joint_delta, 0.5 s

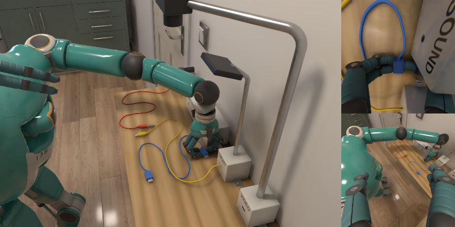R joints 54 107 29 118 -26 79 -103, 271 -177 395, 17 75 -64, 98 -21 1, 126, tips 0 -75 146, 12 74 147, -12 74 147. L joints 103 26 -59 47 75 -94 -115, 642 59 -1, 1 -1 -100, 91 42 1, 17, tips 0 18 129, 12 -16 130, -12 -16 130. Torso joints 420. Base. Camera 629 -630 680, -11 79 -60, 99 13 -1

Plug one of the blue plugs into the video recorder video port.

R499499500501499500500500 L485564499697535461630483t500479487i500518490m500518490
